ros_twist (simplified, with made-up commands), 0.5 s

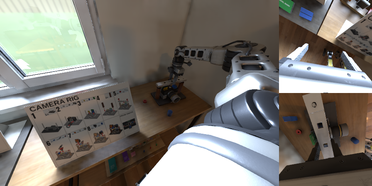R 388 -606 153, 1 3 -100, -94 35 0, 36. L 391 282 337, 15 0 -99, 0 -100 0, 110. Base. Head -40 41. Camera 103 -53 539, 58 -49 -66, -64 -76 0

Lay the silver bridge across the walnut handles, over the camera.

right_twist: {linear: {x: -0.002, y: 0.005, z: 0.005}, angular: {x: 0.01, y: 0.00, z: -0.01}}
right_gripper: {position: 0.029}
left_twist: {linear: {x: 0.000, y: 0.000, z: 0.000}, angular: {x: 0.00, y: 0.00, z: 0.00}}
left_gripper: {position: 0.110}
cmd_vel: {linear: {x: 0.000, y: 0.000}, angular: {z: 0.000}}
head: {pan: 0.00, tilt: 0.00}
